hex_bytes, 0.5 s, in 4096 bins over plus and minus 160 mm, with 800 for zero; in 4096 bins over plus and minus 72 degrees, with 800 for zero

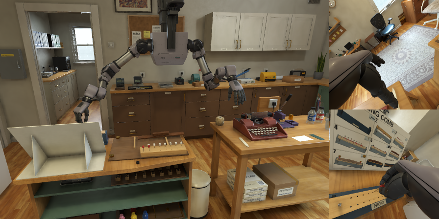R -535 470 1210, 1 100 0, -49 1 -87, 3, tips 15 38 124, 21 58 125, 5 54 125, -12 43 56, -28 40 51. L 467 352 1306, 0 100 0, -19 0 98, 96, tips 15 12 123, 26 -105 124, 5 -106 125, -16 -106 122, -40 -102 103. Base. Camera 1478, 0 30 95, 100 1 0

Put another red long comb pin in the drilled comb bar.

7FE803852800800800FFF7F47F68028008008008008008008008008007FD80C801800800800800800800000800800800800800800800800800800800800800800800800800800
